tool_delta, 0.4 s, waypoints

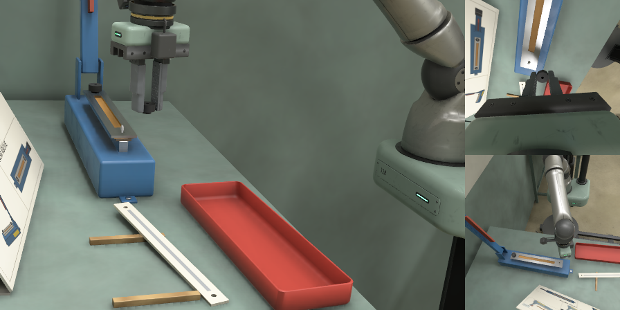R -104 284 1097, 0 100 0, 78 0 63, 23. Camera 422, 3 31 95, 100 -9 0

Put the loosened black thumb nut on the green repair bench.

R484524501500500589477
